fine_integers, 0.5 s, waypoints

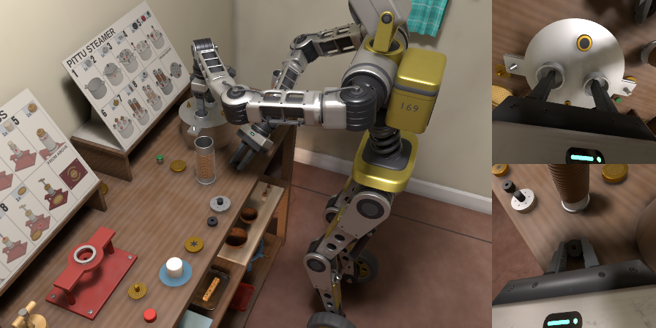R 388 181 19, 34 62 -71, 88 -48 0, 28. L 549 69 120, 1 0 -100, -8 100 0, 69. Base. Camera -80 1208 1051, 29 -68 -68, -92 -40 1
38797,18104,1857,-22279,-13199,-9223,2814,54913,6946,12040,-1319,31327,-67,6851,0,0,0

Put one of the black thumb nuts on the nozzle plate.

38780,18118,1873,-22267,-13191,-9224,0,53991,7676,15220,-1727,31296,-71,6851,0,1,0
